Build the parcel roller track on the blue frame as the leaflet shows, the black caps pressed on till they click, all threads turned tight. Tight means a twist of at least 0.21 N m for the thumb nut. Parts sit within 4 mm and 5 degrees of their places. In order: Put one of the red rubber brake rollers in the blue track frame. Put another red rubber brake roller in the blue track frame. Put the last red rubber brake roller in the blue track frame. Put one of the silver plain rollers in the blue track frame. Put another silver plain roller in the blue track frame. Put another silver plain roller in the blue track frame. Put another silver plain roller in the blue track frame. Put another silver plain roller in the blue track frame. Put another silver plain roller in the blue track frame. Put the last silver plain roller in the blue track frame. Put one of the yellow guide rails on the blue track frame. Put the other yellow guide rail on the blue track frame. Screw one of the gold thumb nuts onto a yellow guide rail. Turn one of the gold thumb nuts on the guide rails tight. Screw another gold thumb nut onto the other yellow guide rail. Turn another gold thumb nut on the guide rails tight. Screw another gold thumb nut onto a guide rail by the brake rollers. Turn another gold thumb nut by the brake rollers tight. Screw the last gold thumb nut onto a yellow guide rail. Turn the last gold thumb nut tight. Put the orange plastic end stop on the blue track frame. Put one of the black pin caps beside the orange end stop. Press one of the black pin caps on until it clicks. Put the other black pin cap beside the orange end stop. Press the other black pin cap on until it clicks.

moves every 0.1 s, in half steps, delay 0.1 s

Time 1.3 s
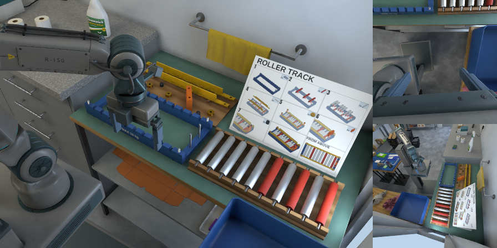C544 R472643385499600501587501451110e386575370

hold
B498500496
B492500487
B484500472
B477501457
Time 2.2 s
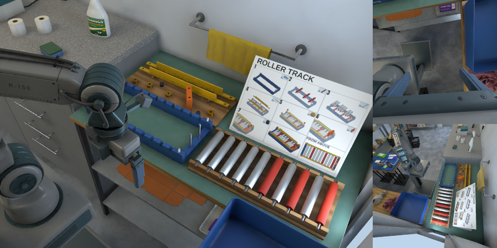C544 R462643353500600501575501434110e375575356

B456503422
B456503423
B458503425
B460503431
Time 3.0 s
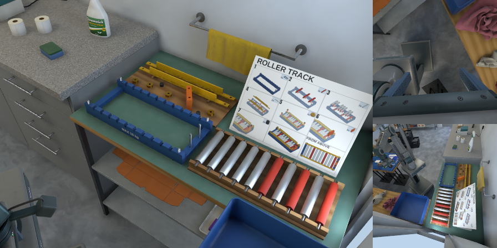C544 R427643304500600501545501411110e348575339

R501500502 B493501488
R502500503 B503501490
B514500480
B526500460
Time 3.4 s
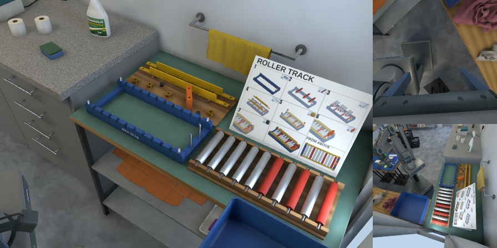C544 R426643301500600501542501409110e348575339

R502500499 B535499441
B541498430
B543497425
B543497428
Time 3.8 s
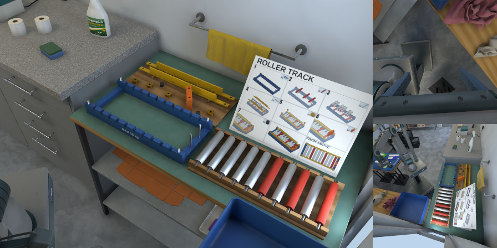C544 R432643295500600501526501403110e362575346

B538497436
B531498449
B521499465
B510499485
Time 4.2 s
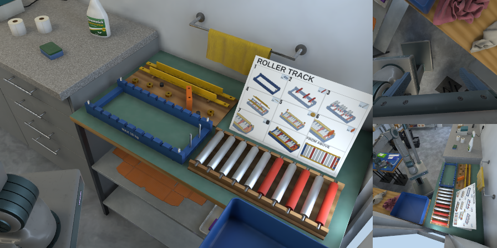C544 R437643288500600501510501401110e375575350

R501500502 B504499502
R498500501 B504499516
B509500528
R503500500 B514500538
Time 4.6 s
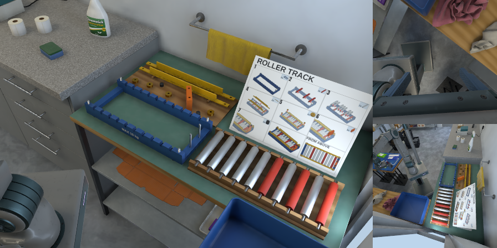C544 R441643290500600501513501401110e377575350

B518500548
B522500556
R501500502 B525501565
B527501572
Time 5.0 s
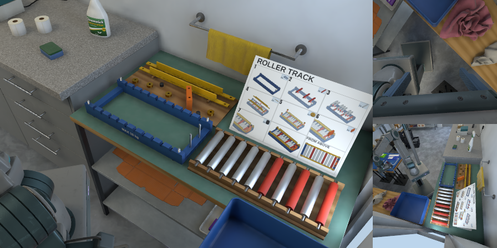C544 R458643301500600501528501404110e386575350

B529502578
B530502581
R501500502 B532502585
B532502585
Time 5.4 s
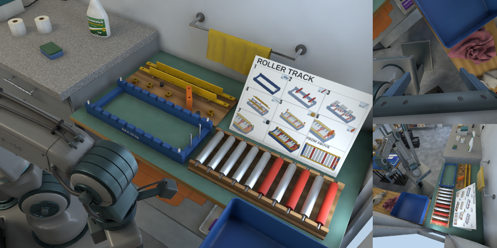C544 R480643322500600501549501413110e399575354

B532503586
B531503584
B530502579
B528502571
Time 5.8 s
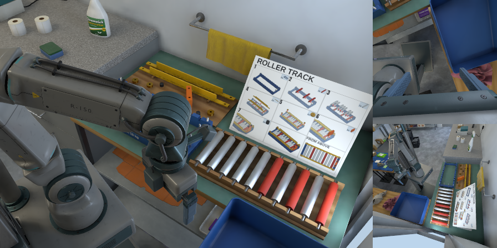C544 R497643349500600501568501427110e411575360

B525502566
B522502560
B519501549
B516501538
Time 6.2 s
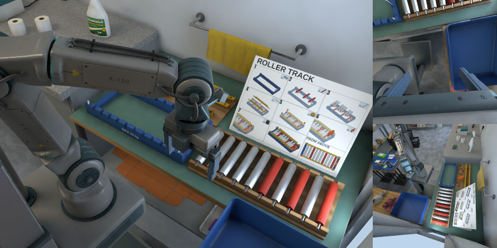C544 R506643371500600501580501440110e419575367

R500500497 B512501528
B507501519
hold
hold
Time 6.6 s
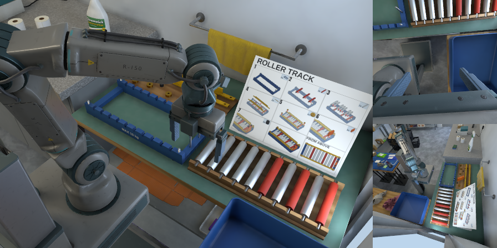C544 R508643379499600501583501445110e421575370

hold
R500500500
hold
hold
R512510506 B500500500
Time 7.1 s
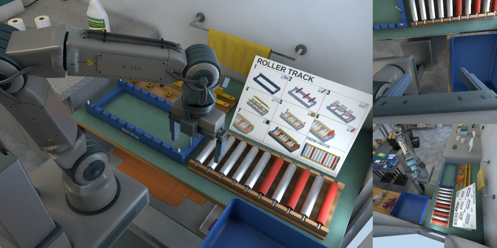C544 R508643378500600501583501445110e421575369

R524522512500500500460
R543538522500500500460
R555552528500500500460
R568564536500498500466
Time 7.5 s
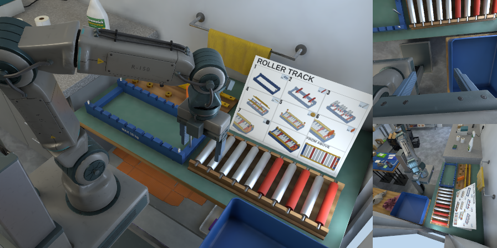C544 R514649381500600501583501445068e430573378

R576570539
R580572541
R580574541
R579576540
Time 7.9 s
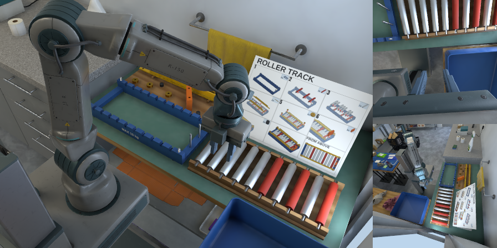C544 R530663390499600501584501445036e451575399

R579574540
R580574541
R580576541
R579576540502498499500
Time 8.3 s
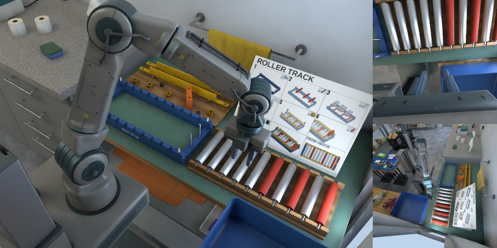C544 R546679398499600500584501445036e471584414

R578576541
R578576541
R575576541
R569574537
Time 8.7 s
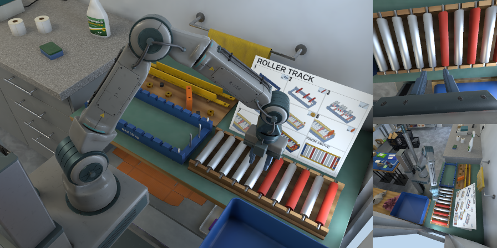C544 R562695407499600500584501446036e488597422

R561568533
R544552524
R525532513
R509514505e509514508
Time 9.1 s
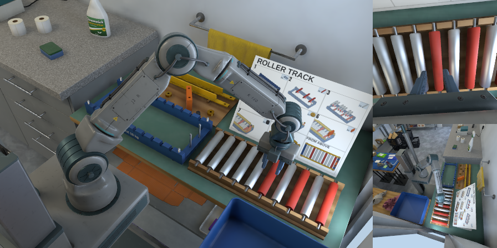C544 R573708413499600500584501446036e497608425

hold
hold
hold
hold
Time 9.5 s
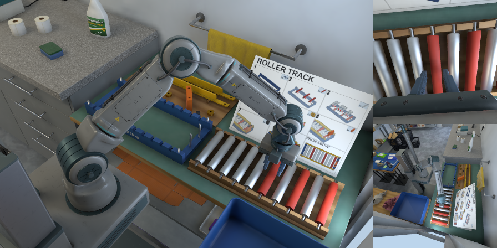C544 R574709413500600501584501446036e498608425

hold
R502508499
R503518498500498500500
R503534498
R500542497
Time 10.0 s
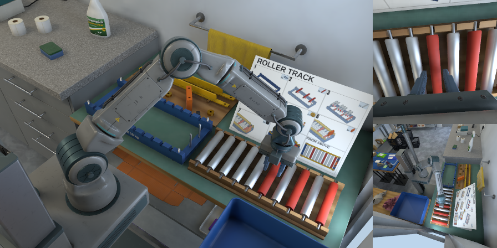C544 R574711413500600501584500446036e498609425

R499536498
R500522500
R498510501
hold
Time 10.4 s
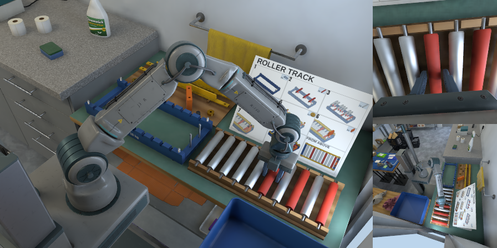C544 R574718413500600501585500447036e501613426

hold
R500500500500500500464
hold
hold
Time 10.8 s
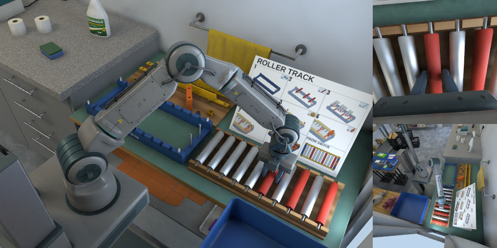C544 R574718413500600501585500447027e501612426

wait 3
R500490500
R500476500
R497456502
R491440507
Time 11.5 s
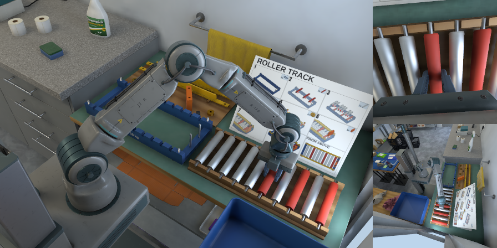C544 R574715413500600501585500447027e499610425

R472426519
R450424534
R428436548e423444522
R416454555
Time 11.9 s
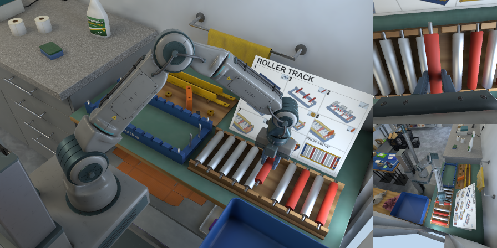C544 R567701418500600501585500447027e487599427

R410474560
R408484561
R407492562500502500500
R405496564
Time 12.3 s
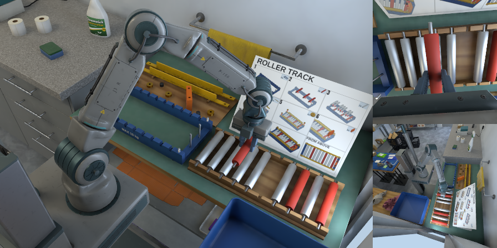C544 R548696430500600501584500446027e471590429

R405498564
R407498562e434476503
R407498562
R407498562
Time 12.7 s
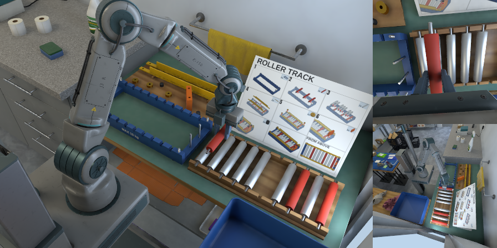C544 R528696443500600501584500446027e456584429

R407498562
R407498562
R407498562
R407498562
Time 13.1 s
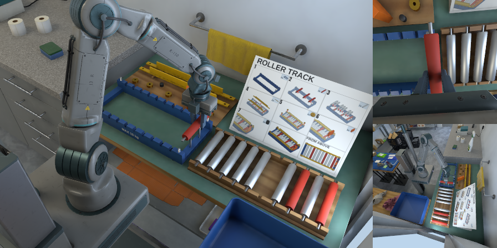C544 R508695456500600501584500446027e445581426

R407500562
R407500562e456496502
R407498562
R405498564
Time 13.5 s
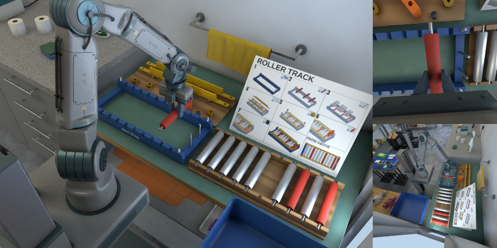C544 R491696467500600501584500446027e438579425

R407498562501502502500
R407500562
R407502562
R407504562
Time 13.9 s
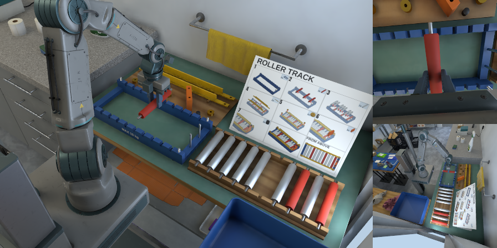C544 R468696481500600501583501445027e429580427

R407510562500500500500
R410518560
R421530554e458524540
R435540543
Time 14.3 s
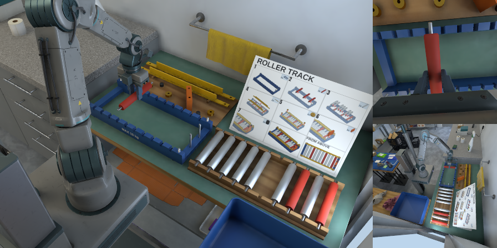C544 R449699494500600500583500445027e420584433

R460540526
R483530511
R498516501
hold
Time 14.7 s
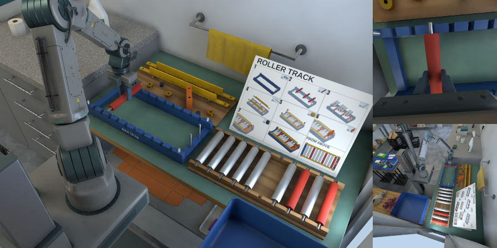C544 R442706498500600500583500445027e417587439

hold
hold
hold
R500508500
R500520500
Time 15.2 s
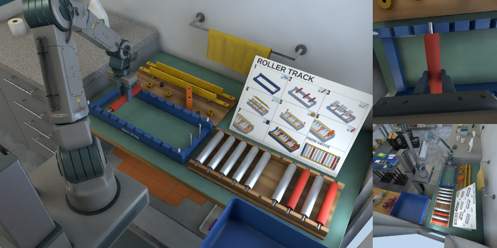C544 R442707498500600501583500445027e417588439

R502528499
R502528499
R500522500
R500518500500500500510
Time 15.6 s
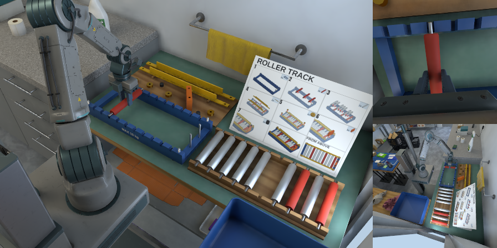C544 R442712498500600501583500445027e417589442

R500510500500500500506
hold
hold
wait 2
R500488500
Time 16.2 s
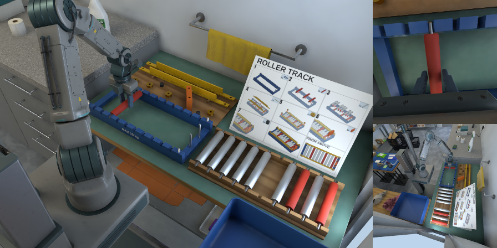C544 R442714498500600501583500445033e417591444

R502476499
R508458494
R522448486498500501503
R548450468
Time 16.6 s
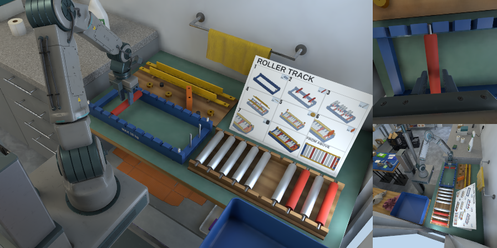C544 R444706497500600500583500445036e419587439

R576460451
R590472440e535478463
R595482436
R595492436
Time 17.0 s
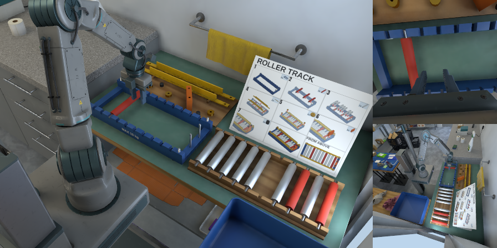C544 R461700486499600500583501445036e427582431

R596496435
R596498435
R596500435
R598500437
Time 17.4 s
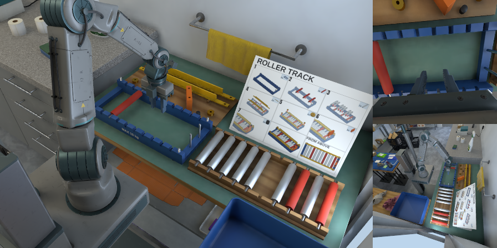C544 R481699473499600500583501445036e436581428

R596500435
R595500436e539504505
R595500436e542508508
R598500437e546510507
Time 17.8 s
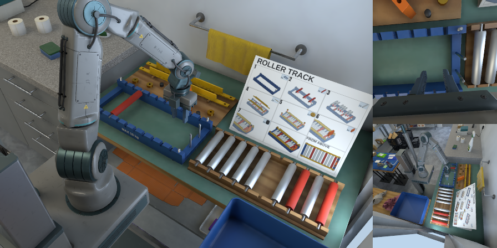C544 R501699460499600500583501445036e445582429

R596500435499498498500e552512505
R596500435e555514505
R596500438e558518506
R598500437502500499500e561522503
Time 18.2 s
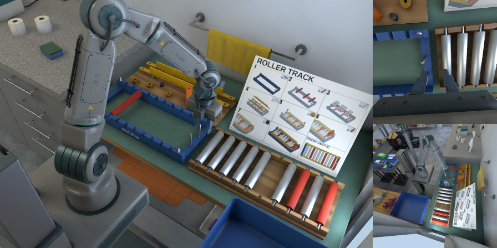C544 R522699447500600500584500446036e457585430

R596500435
R596500435
R596500435
R595500436
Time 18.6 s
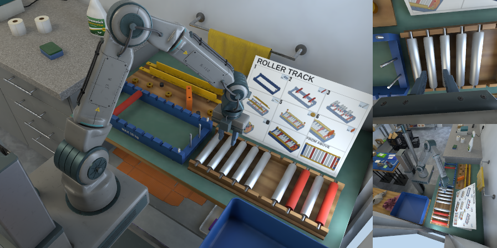C544 R540699435500600501584501446036e467589430

R595500436
R596500435
R596500435e573546486
R595502436
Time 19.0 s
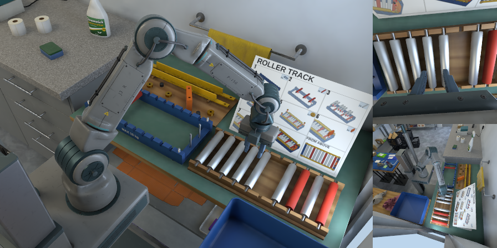C544 R563699420500600501584501446036e486599427

R596504438
R596508435
R593514438500498500500
R585524444
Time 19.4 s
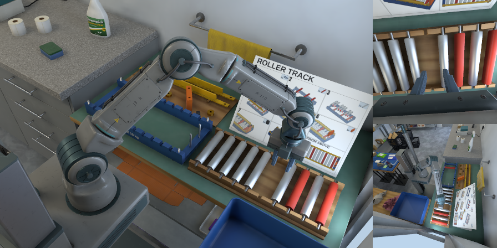C544 R583701408499600500584501446036e502611420

R572534452
R547534469
R523530484
R508516497
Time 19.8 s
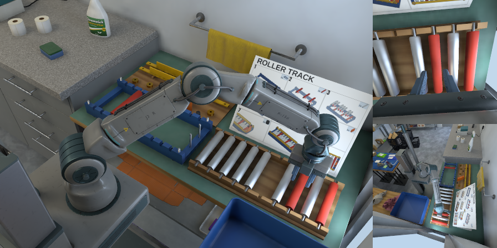C544 R594708401499600500585501447036e512622414

hold
R498500501
hold
hold
